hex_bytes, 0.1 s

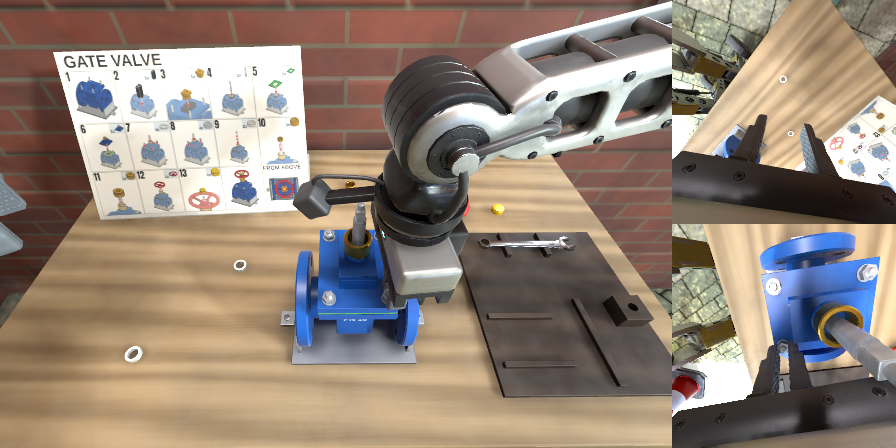R 65 317 180, 0 100 0, -10 0 99, 12. L -284 202 183, 0 100 0, -50 0 87, 43. Base. Head 0 49. Camera 476, 0 75 66, 100 0 0

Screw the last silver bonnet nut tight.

7FF7F2800802802A9DEFC8008008008008008009CA800800800800800
